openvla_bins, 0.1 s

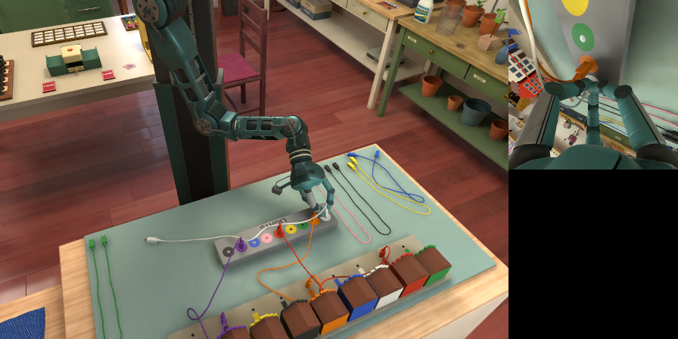R 191 114 1034, 42 84 34, 25 -47 85, 1, tips 0 -12 151, 0 0 148, -12 7 151. Base. Camera 1708, 0 -72 -70

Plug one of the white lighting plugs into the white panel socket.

129 128 128 127 124 131 24 128 128 128 128 128 128 128 128 128 128 128 128
